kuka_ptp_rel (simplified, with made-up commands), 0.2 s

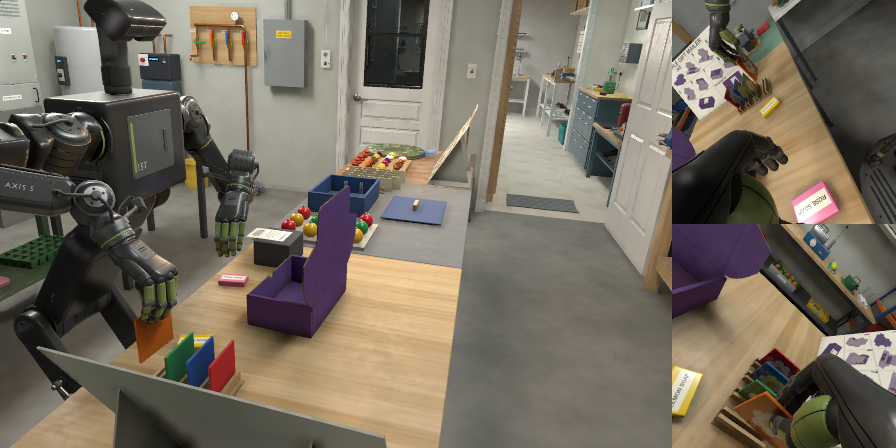R joints 54 100 -74 142 43 -51 58, 331 -350 146, 1 -6 -100, 100 3 0, 0, tips 16 37 124, 22 53 126, 4 52 125, -13 49 121, -28 49 109. L joints 13 30 -34 142 53 -92 -14, 255 56 107, 0 0 -100, -19 98 0, 68, tips 15 -5 125, 21 -88 126, 4 -88 125, -12 -89 121, -27 -89 109. Torso joints 446. Base. Camera 853 -1035 617, -26 90 -34, 96 28 3

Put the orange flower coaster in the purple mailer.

R: PTP_REL {A1 2.54, A2 -1.53, A3 7.32, A4 0.50, A5 11.22, A6 -5.62, A7 -7.58}
L: PTP_REL {A1 0.07, A2 -0.07, A3 -0.06, A4 -0.06, A5 -0.04, A6 -0.04, A7 0.02}
L: GRIP(68.3)
